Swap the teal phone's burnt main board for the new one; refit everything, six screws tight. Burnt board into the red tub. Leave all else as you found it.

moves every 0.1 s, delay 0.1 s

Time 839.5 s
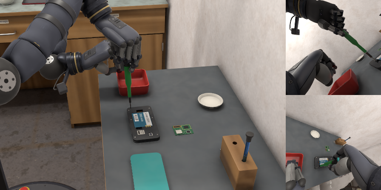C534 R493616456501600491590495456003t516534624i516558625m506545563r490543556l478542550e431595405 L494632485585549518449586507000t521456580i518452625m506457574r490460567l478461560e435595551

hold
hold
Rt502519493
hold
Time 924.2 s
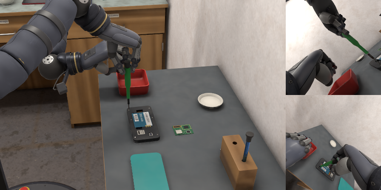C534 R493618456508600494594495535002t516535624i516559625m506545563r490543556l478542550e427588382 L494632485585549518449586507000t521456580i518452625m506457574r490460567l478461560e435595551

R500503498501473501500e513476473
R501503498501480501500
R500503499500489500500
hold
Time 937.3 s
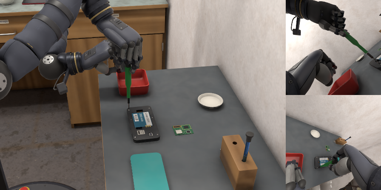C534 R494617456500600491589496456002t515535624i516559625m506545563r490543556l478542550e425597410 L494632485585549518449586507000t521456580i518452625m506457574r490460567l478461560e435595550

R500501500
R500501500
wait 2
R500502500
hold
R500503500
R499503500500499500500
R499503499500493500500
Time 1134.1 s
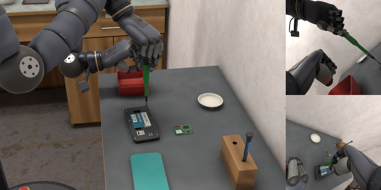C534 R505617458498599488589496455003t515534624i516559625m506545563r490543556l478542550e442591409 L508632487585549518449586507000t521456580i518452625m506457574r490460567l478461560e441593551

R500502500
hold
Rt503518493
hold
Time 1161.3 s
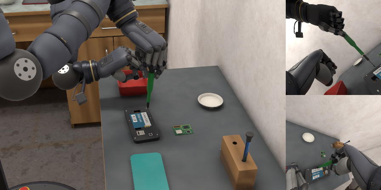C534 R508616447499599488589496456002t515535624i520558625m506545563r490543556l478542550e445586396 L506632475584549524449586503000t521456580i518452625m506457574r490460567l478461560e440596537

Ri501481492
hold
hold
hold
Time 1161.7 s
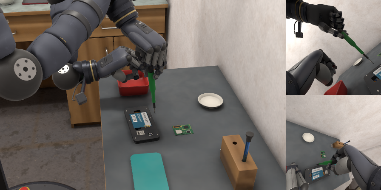C534 R508616447499599488589496456002t521534624i518559625m506545563r490543556l478542550e445586396 L506632475584549524449586503000t521456580i518452625m506457574r490460567l478461560e440596537

hold
Rt500522492
hold
hold
hold
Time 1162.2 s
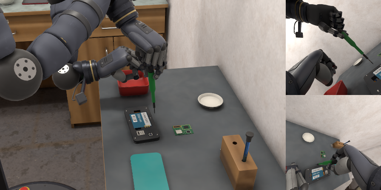C534 R508616447499599488589496456002t520534624i518559625m506545563r490543556l478542550e445586396 L506632475584549524449586503000t521456580i518452625m506457574r490460567l478461560e440596537

hold
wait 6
Rt499522491
hold
hold
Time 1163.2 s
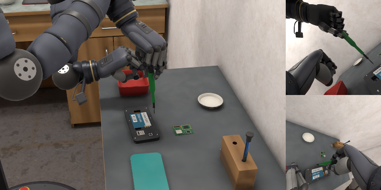C534 R508616447499599488589496456002t518535624i518559625m506545563r490543556l478542550e445586396 L506632475584549524449586503000t521456580i518452625m506457574r490460567l478461560e440596537

hold
hold
Rt503521492i501479491
hold
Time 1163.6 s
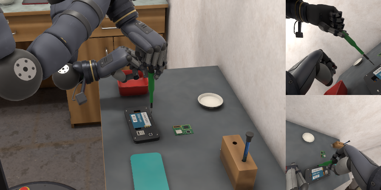C534 R508616447499599488589496456002t517535624i517559625m506545563r490543556l478542550e445586396 L506632475584549524449586503000t521456580i518452625m506457574r490460567l478461560e440596537

hold
hold
hold
hold
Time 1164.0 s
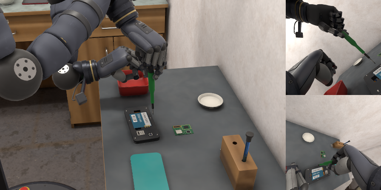C534 R508616447499599488589496456002t518535624i516559625m506545563r490543556l478542550e445586396 L506632475584549524449586503000t521456580i518452625m506457574r490460567l478461560e440596537

hold
Rt501521492
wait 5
Rt500521492
hold
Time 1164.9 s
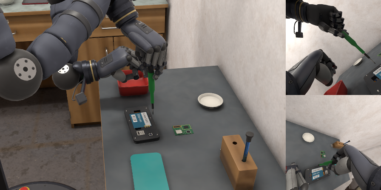C534 R508616447499599488589496456002t518535624i516559625m506545563r490543556l478542550e445586396 L506632475584549524449586503000t521456580i518452625m506457574r490460567l478461560e440596537

hold
hold
hold
hold
hold
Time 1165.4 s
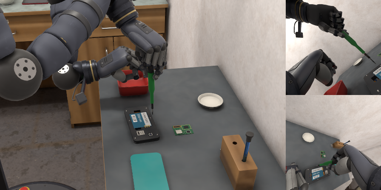C534 R508616447499599488589496456002t517535624i516559625m506545563r490543556l478542550e445586396 L506632475584549524449586503000t521456580i518452625m506457574r490460567l478461560e440596537

hold
hold
hold
Rt500521492
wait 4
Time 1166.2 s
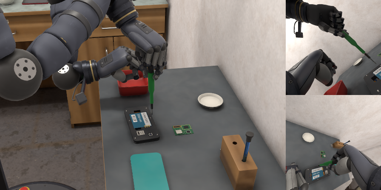C534 R508616447499599488589496456002t516535624i516559625m506545563r490543556l478542550e445586396 L506632475584549524449586503000t521456580i518452625m506457574r490460567l478461560e440596537

hold
hold
hold
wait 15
R500501500499500502500
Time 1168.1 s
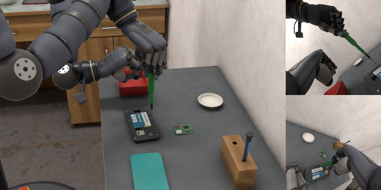C534 R508616447499599488589496456002t516535624i516559625m506545563r490543556l478542550e445586396 L506632475584549524449586503000t521456580i518452625m506457574r490460567l478461560e440596537

R500502500497500503500
R500502500
hold
hold
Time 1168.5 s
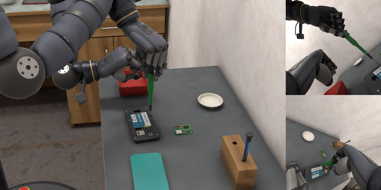C534 R508617447496599485590497456002t516535624i516559625m506545563r490543556l478542550e446586398 L506632476584549524449586503000t521456580i518452625m506457574r490460567l478461560e440596537

hold
R500501499
hold
R500502500
R500502500
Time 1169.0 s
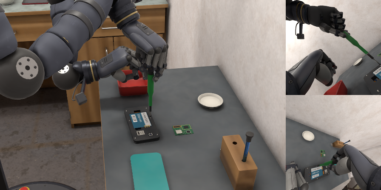C534 R508618447496599485590497456002t516535624i516559625m506545563r490543556l478542550e446586397 L506632475584549524449586503000t521456580i518452625m506457574r490460567l478461560e440596537

hold
R500501500
hold
hold
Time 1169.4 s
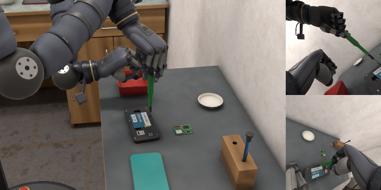C534 R508618447496599485590497456002t516535624i516559625m506545563r490543556l478542550e445586397 L506632475584549524449586503000t521456580i518452625m506457574r490460567l478461560e440596537

R500499500
R500497500
R500498500
R500500500
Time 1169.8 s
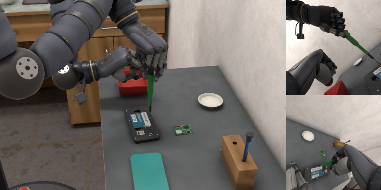C534 R508617447496599485590497456002t515535624i516559625m506545563r490543556l478542550e446586397 L506632475584549524449586503000t521456580i518452625m506457574r490460567l478461560e440596537

R500502501
R500502501
hold
R500501500
hold
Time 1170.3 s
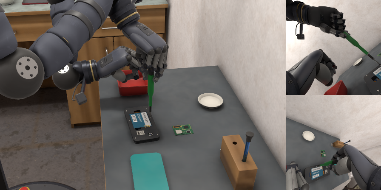C534 R508618447496599485590497456002t515535624i516559625m506545563r490543556l478542550e446586398 L506632475584549524449586503000t521456580i518452625m506457574r490460567l478461560e440596537

hold
R500499499
R500497500
R500497500
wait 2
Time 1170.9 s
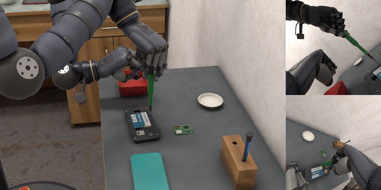C534 R508617447496599485590497456002t515535624i516559625m506545563r490543556l478542550e446586398 L506632475584549524449586503000t521456580i518452625m506457574r490460567l478461560e440596537

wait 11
R500501500
hold
R500502500
R500502500
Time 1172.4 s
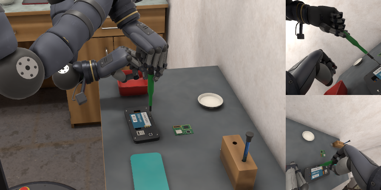C534 R508617447496599485590497456002t515535624i516559625m506545563r490543556l478542550e446586398 L506632475584549524449586503000t521456580i518452625m506457574r490460567l478461560e440596537

R500502500
hold
hold
R500499500
R500497500
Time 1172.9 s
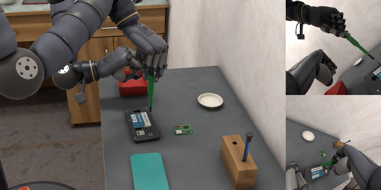C534 R508618447496599485590497456002t515535624i516559625m506545563r490543556l478542550e445586398 L506632475584549524449586503000t521456580i518452625m506457574r490460567l478461560e440596537

hold
R500500501
R500502501
R500502500
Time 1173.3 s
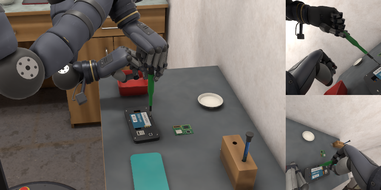C534 R508618447496599485590497456002t515535624i516559625m506545563r490543556l478542550e446586398 L506632475584549524449586503000t521456580i518452625m506457574r490460567l478461560e440596537

hold
R500501500
R500501500
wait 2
R500499500
R500497500
hold
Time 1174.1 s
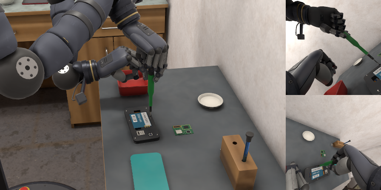C534 R508618447496599485590497456002t515535624i516559625m506545563r490543556l478542550e446586398 L506632475584549524449586503000t521456580i518452625m506457574r490460567l478461560e440596537

R500500500
R500502500
R500502500
R500502500
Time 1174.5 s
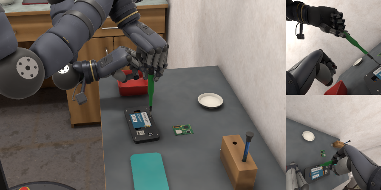C534 R508618447496599485590497456002t515535624i516559625m506545563r490543556l478542550e445586398 L506632475584549524449586503000t521456580i518452625m506457574r490460567l478461560e440596537

hold
hold
R499502499
R499504499
R499505499
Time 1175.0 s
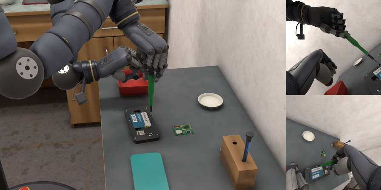C534 R508618447496599485590497456002t515535624i516559625m506545563r490543556l478542550e445586398 L506632476584549524449586503000t521456580i518452625m506457574r490460567l478461560e440596537

R498506499
R498506499500497500500
R499505500500493501500
R499505500500489501500
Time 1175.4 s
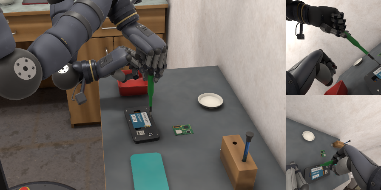C534 R508618447497599485591496458002t515535624i516559625m506545563r490543556l478542550e445586396 L506632476584549524449586503000t521456580i518452625m506457574r490460567l478461560e440596537

R499505499500486501500
R499505499500487501500
R499505499500490501500e499495487
R499505499500494500500
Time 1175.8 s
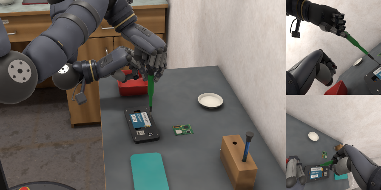C534 R508618447500599485597497475002t515535624i516559625m506545563r490543556l478542550e444584391 L506632475584549524449586503000t521456580i518452625m506457574r490460567l478461560e440595537

R499505499
hold
hold
R499505500500496501500
